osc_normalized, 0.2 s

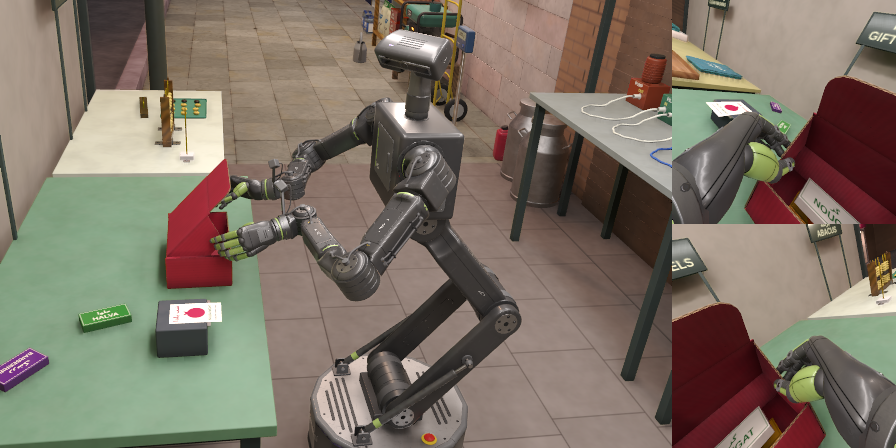R 547 -118 132, 84 37 -39, 47 -86 21, 2, tips 15 39 125, 22 58 127, 4 54 124, -12 55 121, -28 51 110. L 542 120 130, 83 -37 -41, -49 -85 -21, 10, tips 15 -35 124, 21 -64 128, 4 -57 125, -13 -57 121, -28 -53 109. Base. Camera 581 1662 964, -19 -87 -45, -98 18 6

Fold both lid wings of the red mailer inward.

[0.001, -0.002, -0.001, 0.000, 0.000, 0.000, 1.00, 0.000, 0.000, 0.000, 0.000, 0.000, 0.000, 0.000, 0.000, 0.000, 0.000, 0.000, 0.000, 0.000, 0.000, 0.000, -0.052, 0.032, 0.014, 0.026, 0.011, -0.022, 0.38, -0.001, 0.070, 0.000, 0.001, -0.061, -0.011, 0.000, -0.077, -0.003, 0.000, -0.062, 0.000, 0.000, -0.099, 0.000, 0.000, 0.000, 0.000]
